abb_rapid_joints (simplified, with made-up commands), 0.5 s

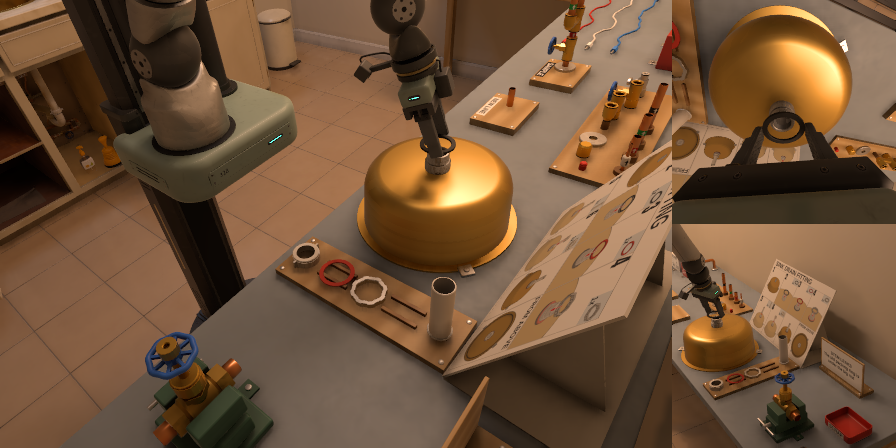R joints -5 22 22 124 -27 19 27, 473 193 167, 28 12 -95, -37 93 0, 59. Torso joints 541. Camera 790 -402 584, -52 53 -67, 77 63 -10
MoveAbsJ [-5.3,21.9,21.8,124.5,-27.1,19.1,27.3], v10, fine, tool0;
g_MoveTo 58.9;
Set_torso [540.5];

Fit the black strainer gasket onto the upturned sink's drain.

MoveAbsJ [-8.1,24.4,18.5,124.5,-29.5,16.4,29.4], v50, fine, tool0;
g_MoveTo 54.0;
